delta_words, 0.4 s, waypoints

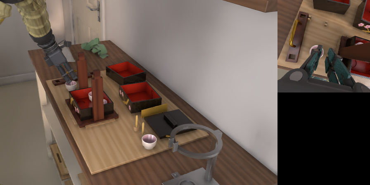R -285 565 1136, 38 91 19, 46 0 -89, 20. Base. Camera 1517, 2 49 87, 100 -4 0

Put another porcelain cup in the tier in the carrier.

R right 13 down 30 away 7 B500500500
